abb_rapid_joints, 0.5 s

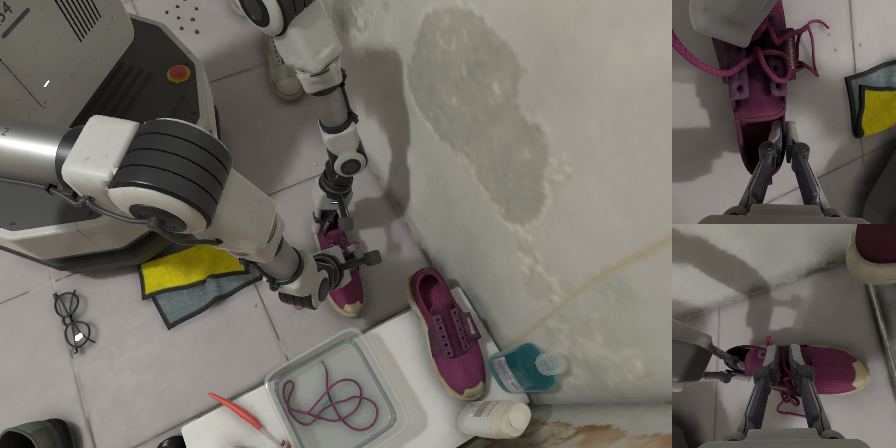R joints 99 -7 80 95 -36 63, 627 -59 116, 24 61 -76, 62 -70 -36, 14. L joints 96 -20 75 52 -30 -88, 538 6 63, -11 -35 -93, -85 -45 27, 3. Torso joints 30. Camera 648 -360 947, -8 40 -91, 95 32 5
T_ROB_R: MoveAbsJ [99.0,-7.2,80.0,95.5,-36.0,62.9], vmax, fine, tool0;
T_ROB_R: g_MoveTo 13.9;
T_ROB_L: MoveAbsJ [96.2,-20.0,74.8,51.7,-30.3,-87.5], vmax, fine, tool0;
T_ROB_L: g_MoveTo 3.4;
Set_torso [30.0];

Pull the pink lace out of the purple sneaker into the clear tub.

T_ROB_R: MoveAbsJ [96.3,-8.0,78.0,97.5,-35.6,61.4], vmax, fine, tool0;
T_ROB_L: MoveAbsJ [96.2,-20.0,74.9,52.3,-30.1,-88.2], vmax, fine, tool0;
T_ROB_L: g_MoveTo 0.4;
